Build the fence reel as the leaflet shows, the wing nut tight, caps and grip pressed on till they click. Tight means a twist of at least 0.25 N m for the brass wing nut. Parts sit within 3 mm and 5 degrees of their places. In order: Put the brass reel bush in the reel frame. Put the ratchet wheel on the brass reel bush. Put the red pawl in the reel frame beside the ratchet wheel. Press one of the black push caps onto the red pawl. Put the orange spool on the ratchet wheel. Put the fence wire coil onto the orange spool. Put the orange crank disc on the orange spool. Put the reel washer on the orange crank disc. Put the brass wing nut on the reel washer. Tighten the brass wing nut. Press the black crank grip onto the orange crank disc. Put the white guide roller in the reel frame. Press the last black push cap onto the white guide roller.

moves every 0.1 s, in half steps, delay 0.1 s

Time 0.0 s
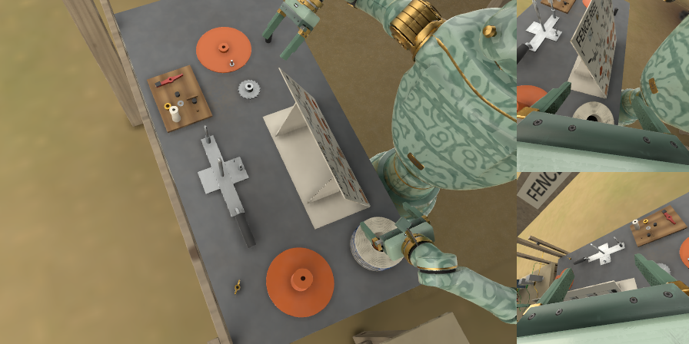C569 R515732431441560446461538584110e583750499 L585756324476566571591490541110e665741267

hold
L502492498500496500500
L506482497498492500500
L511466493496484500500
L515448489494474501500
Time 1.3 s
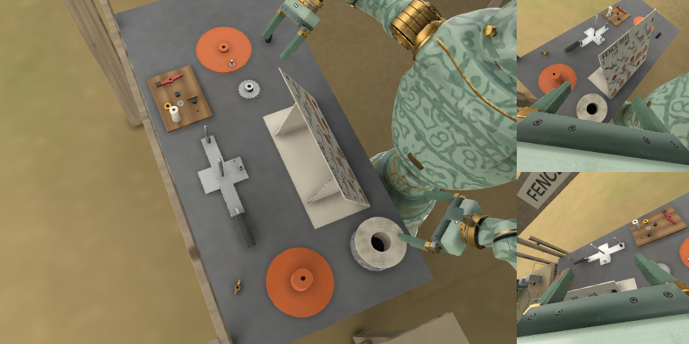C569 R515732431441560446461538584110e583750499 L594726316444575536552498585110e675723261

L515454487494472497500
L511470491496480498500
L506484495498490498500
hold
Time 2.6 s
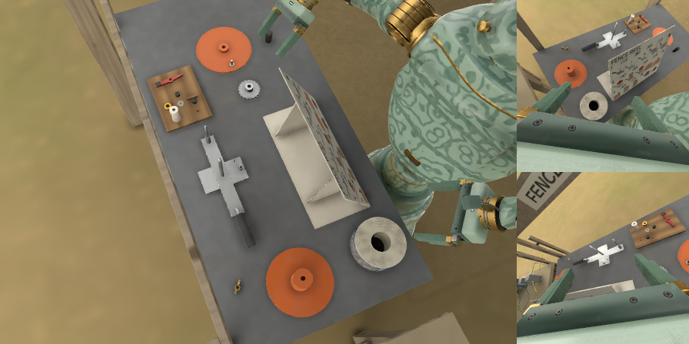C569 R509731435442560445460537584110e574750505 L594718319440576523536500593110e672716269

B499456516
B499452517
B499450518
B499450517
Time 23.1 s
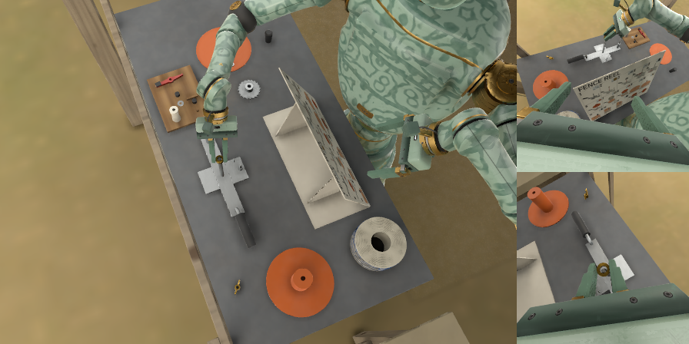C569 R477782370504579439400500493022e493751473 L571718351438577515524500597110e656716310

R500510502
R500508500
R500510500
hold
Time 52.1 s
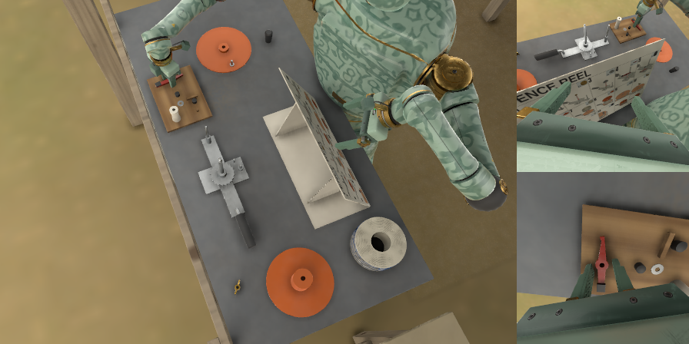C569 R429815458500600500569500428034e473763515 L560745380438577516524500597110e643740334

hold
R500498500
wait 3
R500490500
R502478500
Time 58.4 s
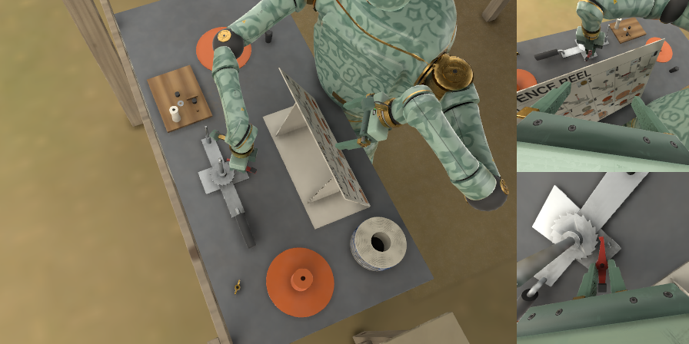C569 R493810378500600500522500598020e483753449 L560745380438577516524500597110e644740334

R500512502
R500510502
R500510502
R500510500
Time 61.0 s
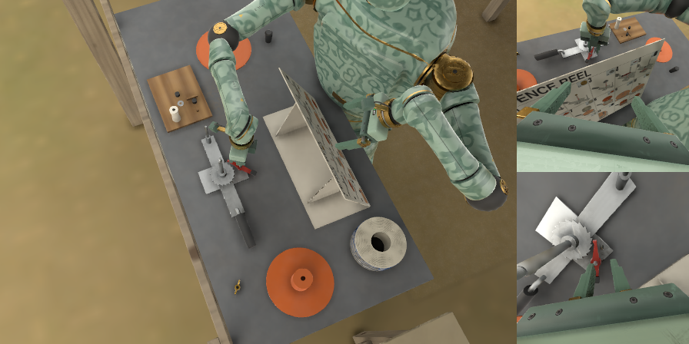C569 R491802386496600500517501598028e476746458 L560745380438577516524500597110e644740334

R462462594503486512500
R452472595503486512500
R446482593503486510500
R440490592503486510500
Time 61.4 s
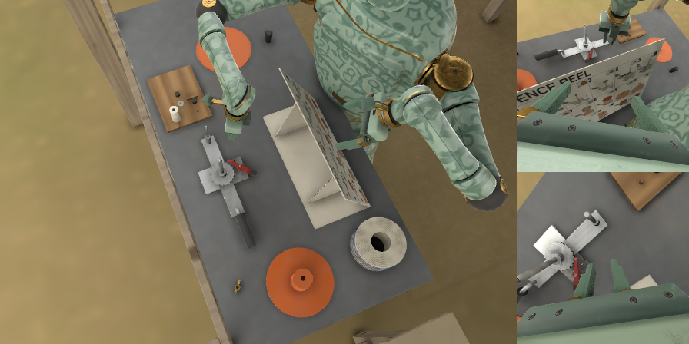C569 R484795402488599500509501600028e470742471 L560745380438577516524500597110e644740334

R436496590503488512500
R432504587501488512500
R429510581501488512500
R424516575501488510500
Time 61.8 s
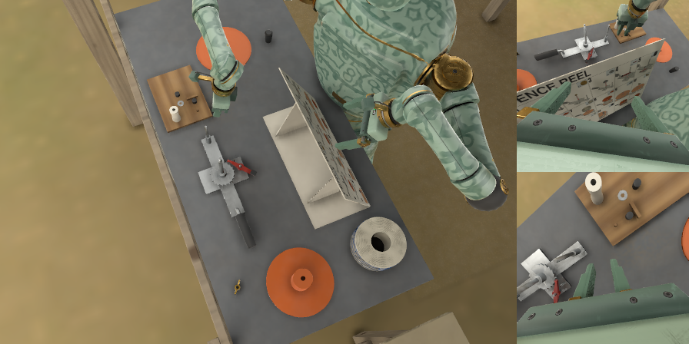C569 R471794421480598499499501600028e466739492 L560745380438577516524500597110e644740334

R420520571501488510500
R418522566501488512500
R415526558499488512500
R416528546499490510500
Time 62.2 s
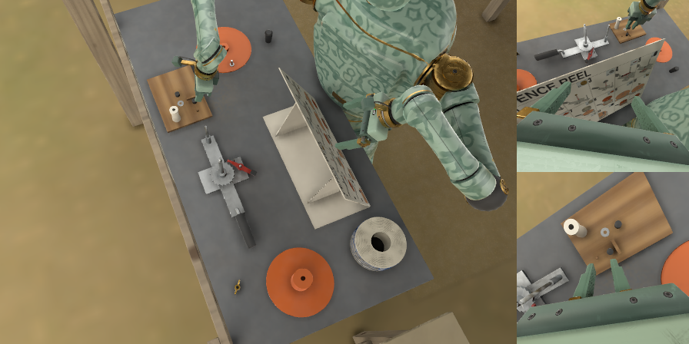C569 R454798436473596497490500600028e467740509 L560745380438577516524500597110e644740334

R419528537499490508500
R438522524499492508500
R459514512
R482506506
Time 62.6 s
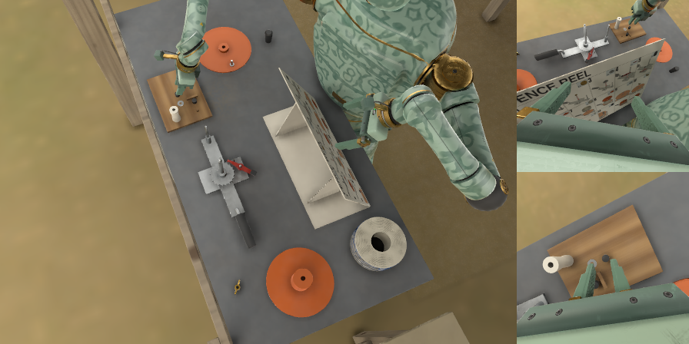C569 R437804445467594494483500598028e470742518 L560745380438577516524500597110e644740334

R494502501
hold
hold
R502498500
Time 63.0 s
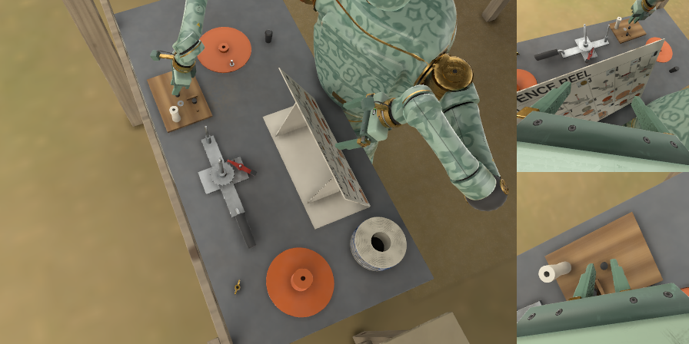C569 R436805445466594494483500599028e470743518 L560745380438577516524500597110e644740334

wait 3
R500504500
R500512500
R502520500
R502526500
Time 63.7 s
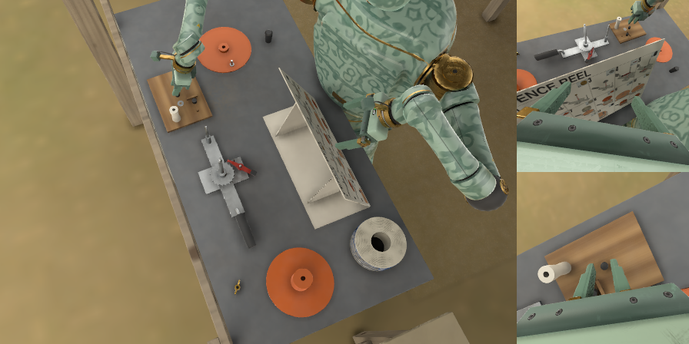C569 R436807445466594494483500599028e470743517 L560745380438577516524500597110e644740334

R502528502
R500526502
R500518500
R500510500
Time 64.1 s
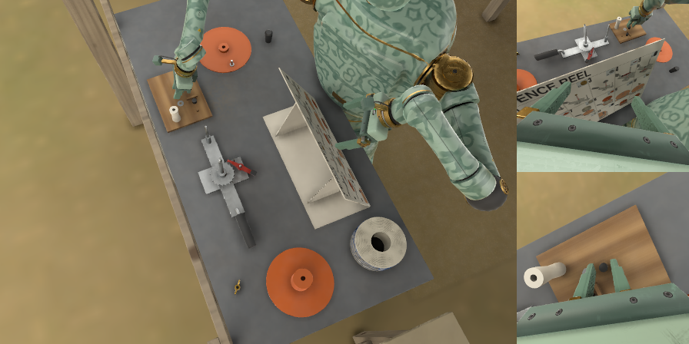C569 R436812445466594494483500599028e470745517 L560745380438577516524500597110e644740334

R502504500
hold
hold
R500500500500500500472
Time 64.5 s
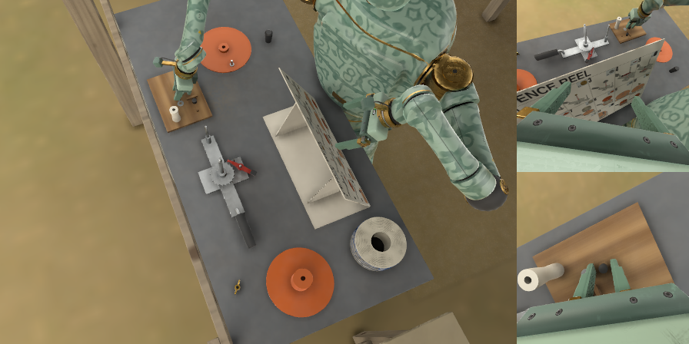C569 R436813445466594494483500599028e470746516 L560745380438577516524500597110e644740334

hold
hold
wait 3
R500490502
R502478502
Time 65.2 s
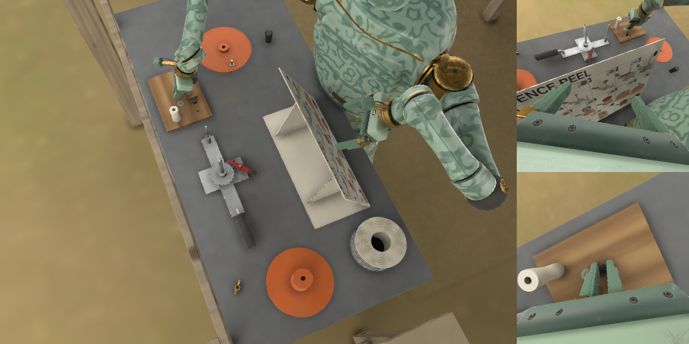C569 R436813445466594494483500599014e470746516 L560745380438577516524500597110e644740334

R504462500500498500500
R508450495500496500500
R521446486500490500500
R538450476500484500500
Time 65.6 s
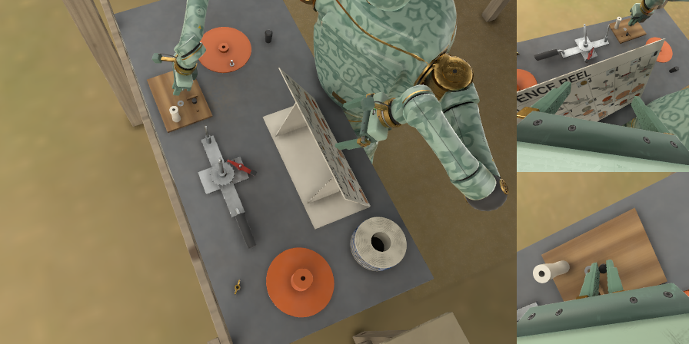C569 R436807444467594494481500598014e470743517 L560745380438577516524500597110e644740334

R559462461500474500500
R573476445500468500500
R578488435500464500500e490494457
R580494431500464500500e489494449
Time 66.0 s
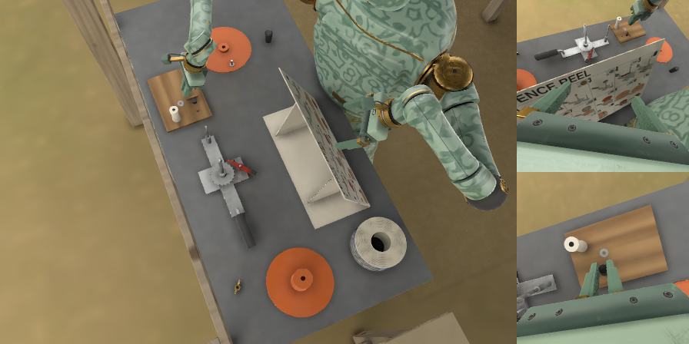C569 R448799436468594488465500594014e469741515 L560745380438577516524500597110e644740334

R580502429500462500500e491500443
R580506427500462500500
R578510425500464498500
R575510423500464498500
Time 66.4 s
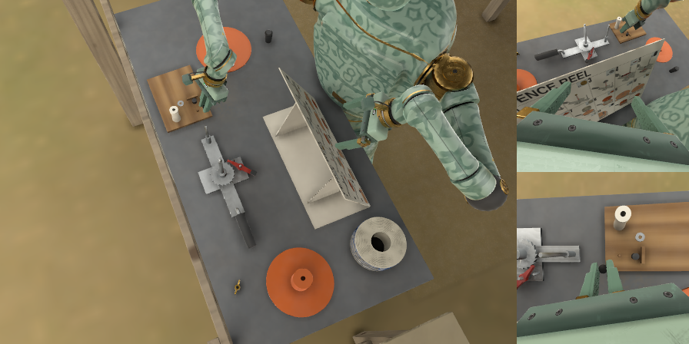C569 R464799421472594480441499581014e467741502 L560744380438577516524500597110e644740334

R571512421498464500500
R569514419498462500500
R567514420500462500500
R565514416500464500500
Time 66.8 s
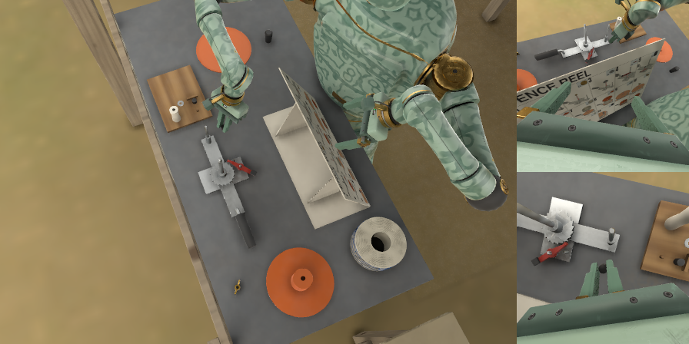C569 R479801404478594474422499562014e467743486 L560745380438577516524500597110e644740334

R559512416498466500500
R547510423498468500500
R533506441498476500500
R521504462498486500500
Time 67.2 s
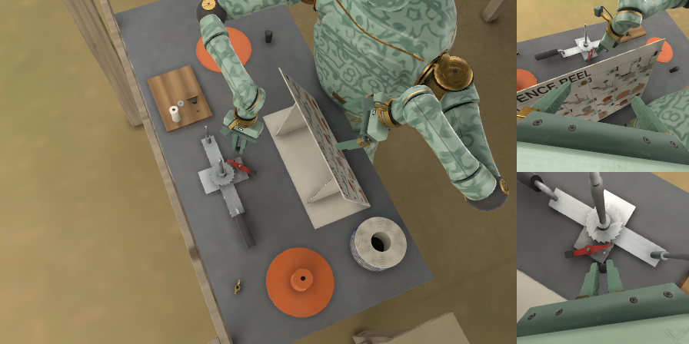C569 R491804387486594469409499541014e471746470 L560745380438577516524500597110e644740334

R508500481498492500500
hold
hold
R500500502
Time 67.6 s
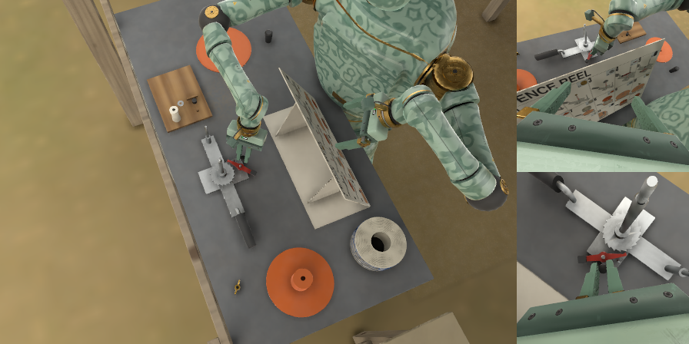C569 R493805381488594467406500534014e473747465 L560745380438577516524500597110e644740334

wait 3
R500500500
R498500498
R497502494
R497502492
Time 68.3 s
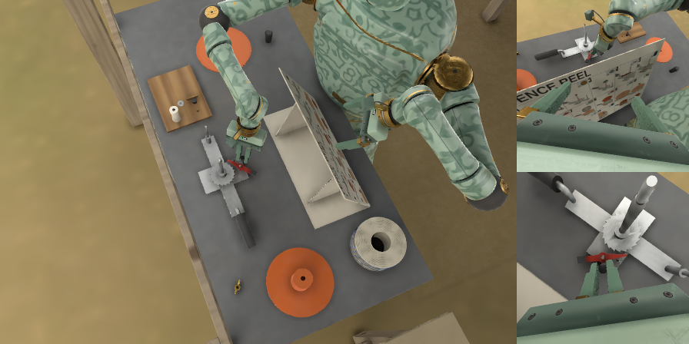C569 R493805381488594468406500534014e473747465 L560745380438577516524500597110e644740334

R497502492
R495502492
R495502492
R495504492
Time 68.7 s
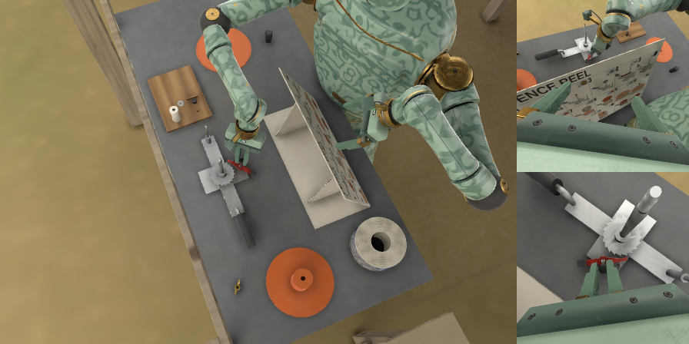C569 R492806379488594468406500534014e474747464 L560745380438577516524500597110e644740334

R497504492
R497504492
R497504494
R500506498
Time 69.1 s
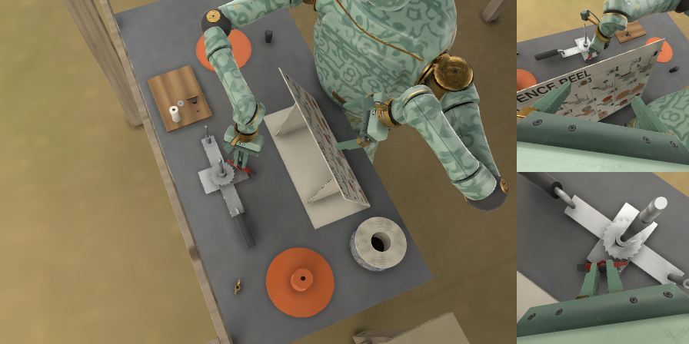C569 R491807377488594468406500534014e474748463 L560745380438577516524500597110e644740334

R500508500
R500510500
R500510500
R500510502
